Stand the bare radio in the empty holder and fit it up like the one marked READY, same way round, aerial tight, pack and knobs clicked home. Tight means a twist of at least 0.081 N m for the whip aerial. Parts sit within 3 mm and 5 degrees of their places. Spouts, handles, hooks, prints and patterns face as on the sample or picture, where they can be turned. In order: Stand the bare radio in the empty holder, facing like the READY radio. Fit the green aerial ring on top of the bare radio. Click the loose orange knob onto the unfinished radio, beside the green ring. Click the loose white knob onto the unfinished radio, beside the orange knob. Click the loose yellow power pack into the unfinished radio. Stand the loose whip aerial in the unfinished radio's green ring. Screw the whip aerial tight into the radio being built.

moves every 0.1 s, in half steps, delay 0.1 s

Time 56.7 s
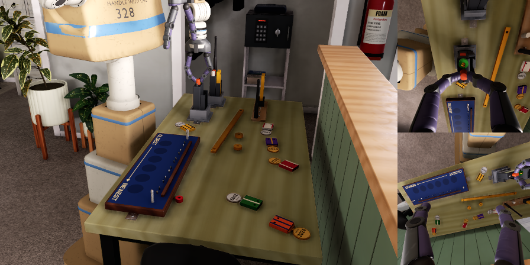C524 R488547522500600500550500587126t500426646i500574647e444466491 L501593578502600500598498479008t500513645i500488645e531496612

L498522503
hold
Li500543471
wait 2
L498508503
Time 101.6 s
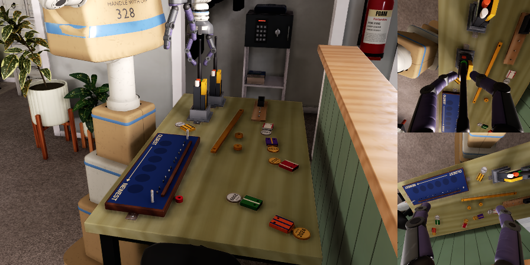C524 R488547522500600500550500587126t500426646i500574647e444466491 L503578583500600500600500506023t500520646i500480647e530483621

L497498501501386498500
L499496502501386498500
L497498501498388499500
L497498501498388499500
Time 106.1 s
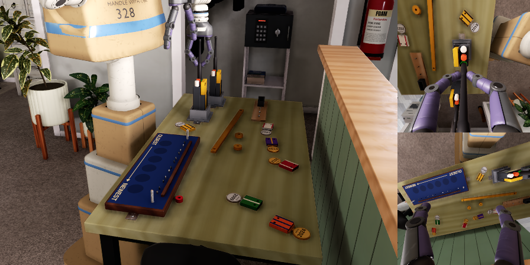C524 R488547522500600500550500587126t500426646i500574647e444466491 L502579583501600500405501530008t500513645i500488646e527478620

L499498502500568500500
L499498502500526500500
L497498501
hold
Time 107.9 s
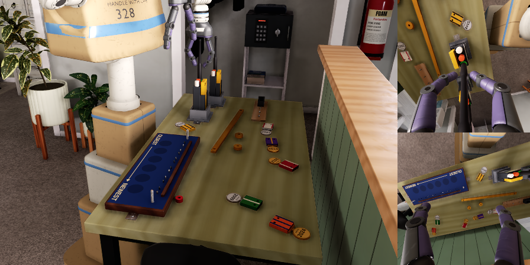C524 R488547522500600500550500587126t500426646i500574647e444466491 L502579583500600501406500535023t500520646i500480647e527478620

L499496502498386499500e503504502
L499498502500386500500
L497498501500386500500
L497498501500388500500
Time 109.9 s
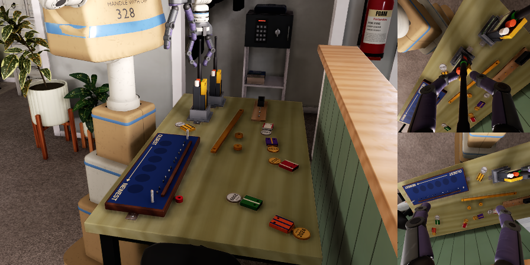C524 R488547522500600500550500587126t500426646i500574647e444466491 L502579583500600500584500554023t500520646i500480647e531484621

L498498503500386500500e502504501
L497498501500388500500
L497498501500388500500
L497498501500386500500
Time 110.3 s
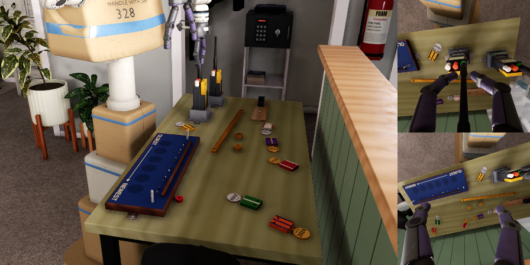C524 R488547522500600500550500587126t500426646i500574647e444466491 L502579583500600500519500598023t500520646i500480647e531485621

L497498501500394500500
L497498501500432500500
L497498501500472500500
hold
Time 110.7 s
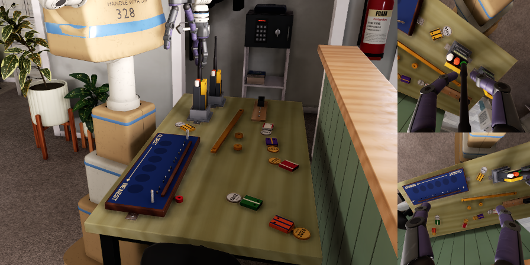C524 R488547522500600500550500587126t500426646i500574647e444466491 L502579583500600500459500591023t500520646i500480647e532488621

hold
Lt500496500i500505500
L499496502
Lt500496500i500505500
Lt500496500i500505500
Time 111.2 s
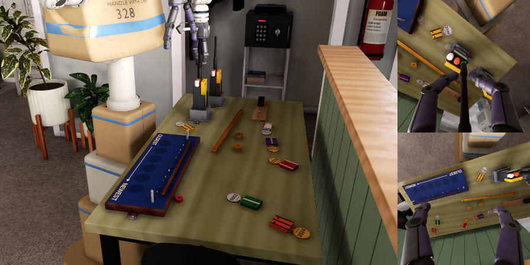C524 R488547522500600500550500587126t500426646i500574647e444466491 L502579583500600501459499591017t500517646i500483647e532488621

Lt500496500i500505500
Lt500496500i500505500
Lt500496498i500508496
Lt500490495i500517492
Lt500485492i500524487
L498496503500502500500t500485493i500522488
L498496503500508500500i500523489e497494501
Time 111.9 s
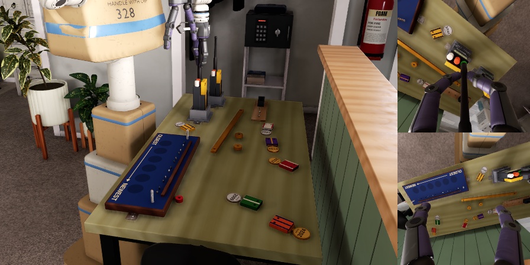C524 R488547522500600500550500587126t500426646i500574647e444466491 L502579583500600501459500591009t500513645i500488646e532488621

L497496501500532500500e497490501
L497496501500558500500
L497496501500584500500
L499496502500602500500
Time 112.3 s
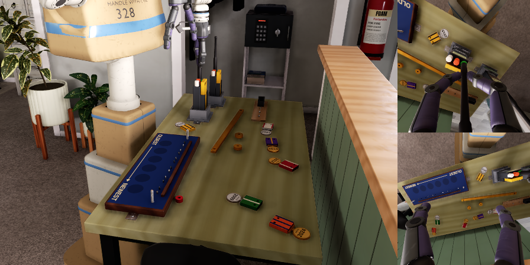C524 R488547522500600500550500587126t500426646i500574647e444466491 L502579583500600501480499598008t500513645i500489646e531486621

L499496502500612500500
L497496501500612500500e497492501
L497496501500614500500
L496496502500614500500
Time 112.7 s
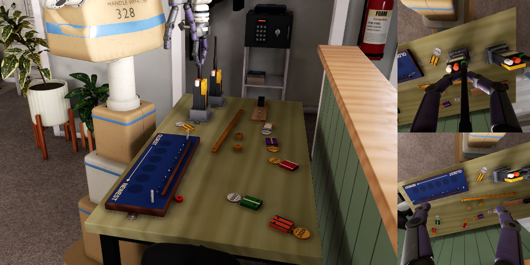C524 R488547522500600500550500587126t500426646i500574647e444466491 L503579583500600500553500585008t500513645i500489646e531485621

L498496503500614500500
L499498502500612500500e496490500
L497498501500612500500
L497496501500616500500
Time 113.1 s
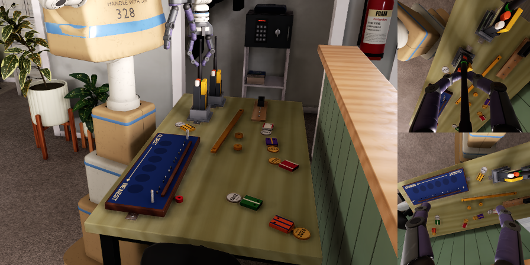C524 R488547522500600500550500587126t500426646i500574647e444466491 L503579583500600500598500522008t500513645i500489646e531484621

L497496501500614500500
L499498502500614500500
L497498501500612500500e496492500
L497496501498612499500
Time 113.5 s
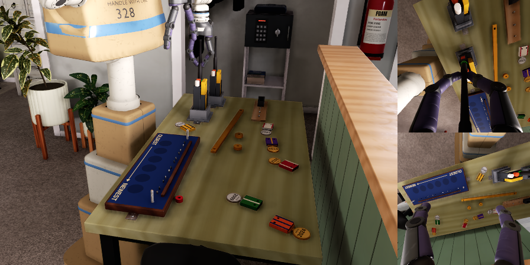C524 R488547522500600500550500587126t500426646i500574647e444466491 L502579583500600501582501443008t500513645i500489646e530483621

L497496501498614499500
L499498502500612500500
L497498501500612500500e495492497
L497498501500612500500
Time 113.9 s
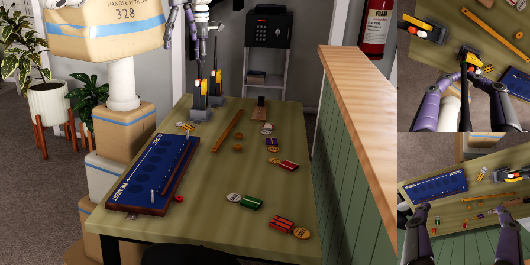C524 R488547522500600500550500587126t500426646i500574647e444466491 L502579584500600500515500401008t500513645i500489646e529482621

L497498501500614500500
L497498501500612500500
L497496501500612500500
L497496501500612500500e496492500
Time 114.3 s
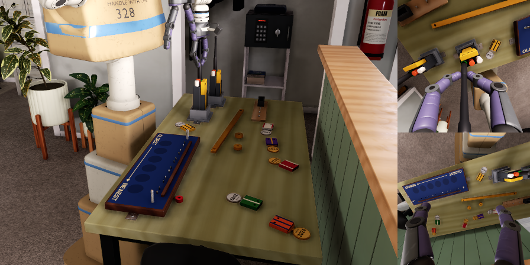C524 R488547522500600500550500587126t500426646i500574647e444466491 L502579584500600501439501420008t500513645i500489646e529480620

L497498501500612500500
L497498501500614500500
L497498501500612500500
L497498501500614500500e496492500
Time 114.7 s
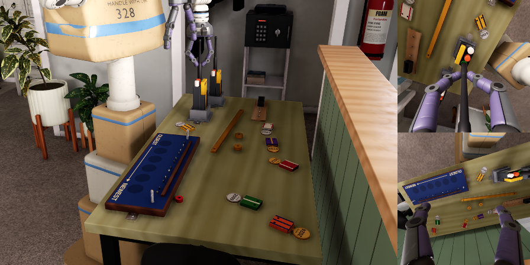C524 R488547522500600500550500587126t500426646i500574647e444466491 L502579583500600501401501489008t500513645i500489646e528479620

L497498501500614500500
L499496502500604500500
L497496501500568500500
hold
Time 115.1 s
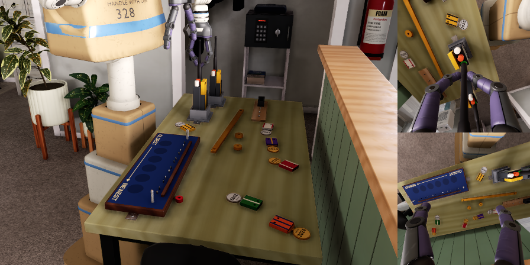C524 R488547522500600500550500587126t500426646i500574647e444466491 L502579583501600500422500563008t500513645i500489646e527478620

hold
L497498501500500500500
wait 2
Lt500489495i500517492
Lt500496499i500506498
Lt500501500i500499500
Lt500503500i500497500
Lt500505500i500495500
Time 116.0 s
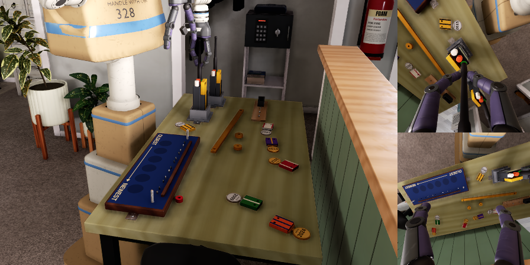C524 R488547522500600500550500587126t500426646i500574647e444466491 L502579583501600500430500572011t500515646i500487647e527478620

Lt500506500i500493500
Lt500503500i500495500
hold
L499496502500496500500
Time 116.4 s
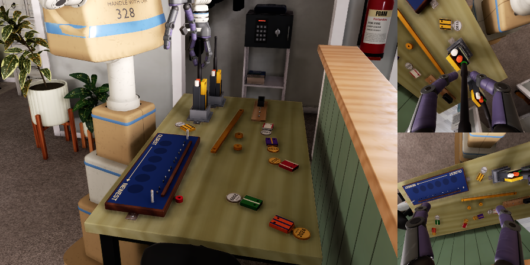C524 R488547522500600500550500587126t500426646i500574647e444466491 L502579583501600500430500572023t500520646i500481647e527478620

L499496502500472500500
L497498501500444500500
L497498501500416500500e501502498
L497498501500396500500
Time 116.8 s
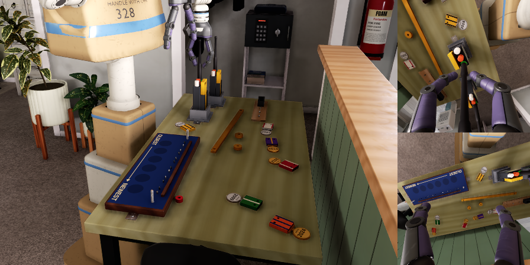C524 R488547522500600500550500587126t500426646i500574647e444466491 L502579583500600500414500551023t500520646i500481647e527478620

L499498502500388500500
L499498502500388500500
L499498502498386499500e502504501
L496498502498386499500
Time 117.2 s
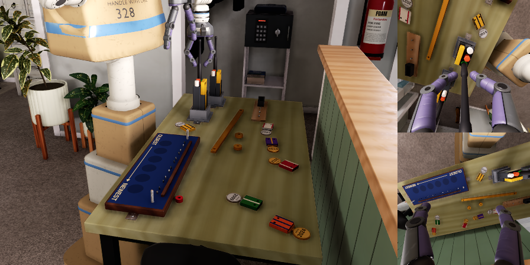C524 R488547522500600500550500587126t500426646i500574647e444466491 L503579583500600500403500474023t500520646i500481647e528479620

L496496502500386500500
L497496501500388500500
L497498501501388498500
L497498501500386500500e501508498
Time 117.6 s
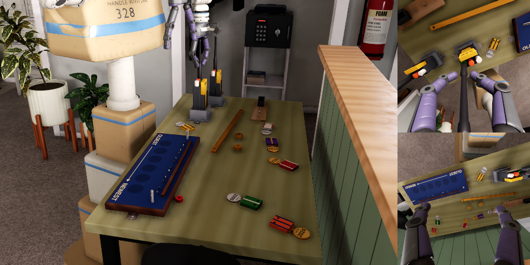C524 R488547522500600500550500587126t500426646i500574647e444466491 L503579583500600500452500412023t500520646i500481647e529480621

L497498501500388500500
L499498502500388500500
L499498502500388500500
L497498501500386500500e502502501
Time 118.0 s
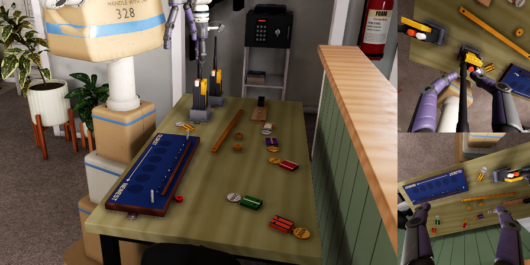C524 R488547522500600500550500587126t500426646i500574647e444466491 L502579583500600500530500405023t500520646i500481647e529482621

L497498501501386498500
L497498501501384498500
L497496501498386499500
L497496501498388499500
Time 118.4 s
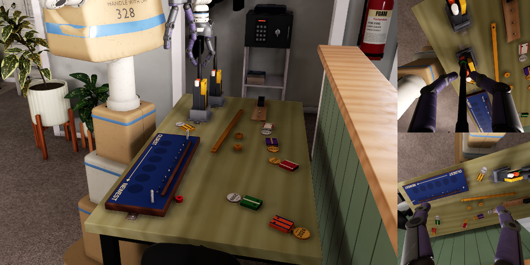C524 R488547522500600500550500587126t500426646i500574647e444466491 L503579583500600501590500457023t500520646i500481647e530483621

L498498503500386500500e502506501
L498498503500386500500
L497498501500386500500
L497498501500386500500
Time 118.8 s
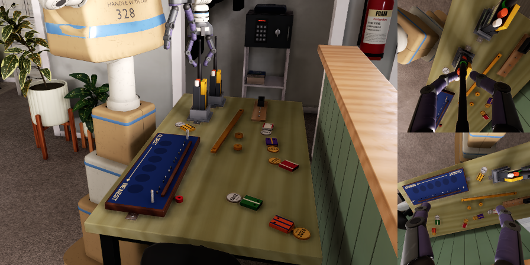C524 R488547522500600500550500587126t500426646i500574647e444467491 L503579584501600500594499535023t500520646i500481647e530484621

L497498501500384500500e503506499
L497498501500384500500
L497498501500388500500
L497498501498386499500
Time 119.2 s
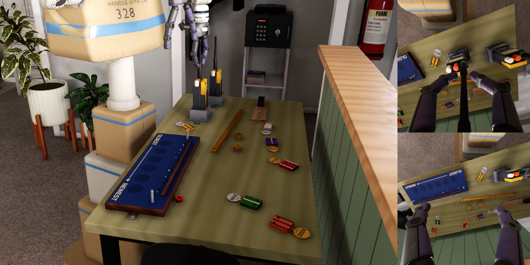C524 R488547522500600500550500587126t500426646i500574647e444466491 L502579583500600501538499592023t500520646i500481647e531485621

L499496502498386499500e500506500
L499498502500394500500
L497498501500432500500
hold
